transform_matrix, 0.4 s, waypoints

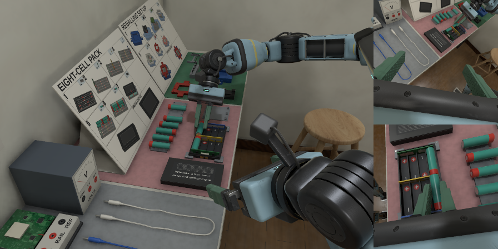R 611 -100 36, 5 67 -74, 100 -1 6, 17. L 460 350 272, 45 -67 -59, -79 -61 9, 110. Base. Camera 468 725 634, 18 -79 -58, -98 -21 -2
right matrix: -0.038 0.998 0.054 0.611 0.738 -0.008 0.674 -0.100 0.673 0.065 -0.737 0.036; gripper: 0.017
left matrix: 0.424 -0.785 0.451 0.460 -0.426 -0.612 -0.666 0.350 0.799 0.090 -0.594 0.272; gripper: 0.110
base: 0.000 0.000 0.000

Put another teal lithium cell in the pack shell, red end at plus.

right matrix: -0.031 0.998 0.061 0.612 0.742 -0.018 0.670 -0.101 0.670 0.067 -0.740 0.029; gripper: 0.000
